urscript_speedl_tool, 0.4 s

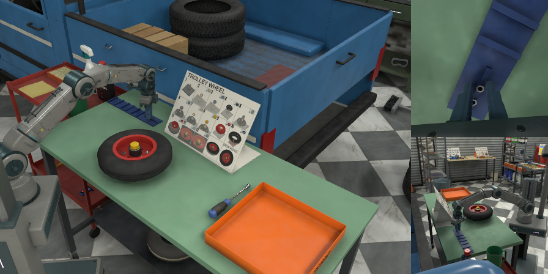R -257 1032 1669, 0 100 -1, 20 1 98, 18. Base. Camera 1939, 1 57 82, 100 -1 0

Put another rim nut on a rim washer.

speedl(in_tool([0.000, 0.000, 0.001, -0.02, 0.00, 0.00]), a=5)
rq_move(255)
set_base([0.000, 0.000, 0.000])
